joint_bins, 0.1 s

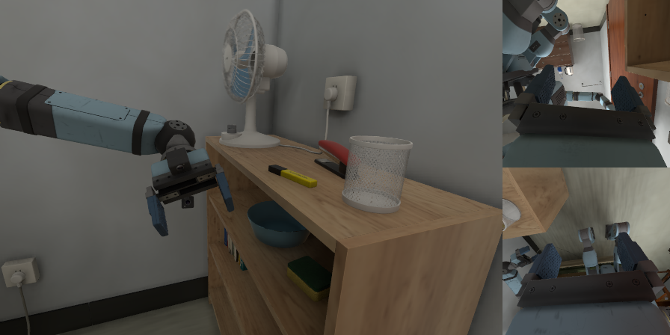R joints 98 2 -80 76 -84 102 -104, 583 93 1072, 0 0 -100, 0 -100 0, 94. L joints -42 66 23 109 130 -72 65, 354 483 783, 7 -87 -48, 96 -8 29, 94. Torso joints 183. Camera 307 133 950, 35 90 -27, 93 -35 3

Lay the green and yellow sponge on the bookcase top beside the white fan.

128 128 128 128 128 128 128 255 131 123 119 122 138 136 131 255 127
